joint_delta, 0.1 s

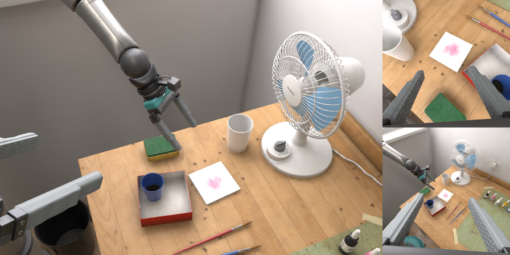R joints 56 40 -23 114 -77 85 -17, 382 -38 563, 11 84 -53, 99 -15 -4, 80. L joints -28 67 -11 102 -144 24 32, 338 391 136, 59 -4 -81, -6 -100 1, 80. Torso joints 551. Camera 597 -198 875, -25 62 -74, 92 40 2

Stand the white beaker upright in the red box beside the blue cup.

L548471515463496552536500
